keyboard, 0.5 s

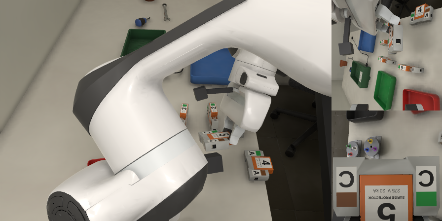R 142 535 543, -31 82 -48, -6 49 87, 44. L 14 459 419, 41 47 78, 13 82 -56, 34. Camera 717, 0 65 76, 100 0 0

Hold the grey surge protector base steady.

R> a12 r25 s12 k4 q2 x10
